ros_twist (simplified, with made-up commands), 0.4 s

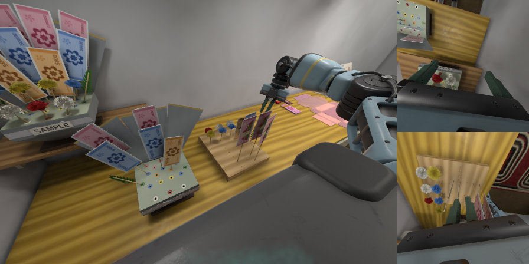R 459 -586 289, -2 25 -97, -93 -37 -7, 14. L 500 359 571, 0 1 -100, 1 100 1, 110. Base. Head -26 41. Camera 87 -36 650, 68 -33 -66, -43 -90 0

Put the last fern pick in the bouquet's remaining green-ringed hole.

right_twist: {linear: {x: 0.035, y: -0.030, z: -0.164}, angular: {x: 0.02, y: 0.17, z: -0.62}}
right_gripper: {position: 0.014}
left_twist: {linear: {x: 0.000, y: 0.000, z: 0.000}, angular: {x: 0.00, y: 0.00, z: 0.00}}
left_gripper: {position: 0.110}
cmd_vel: {linear: {x: 0.000, y: 0.000}, angular: {z: 0.000}}
head: {pan: 0.00, tilt: 0.00}
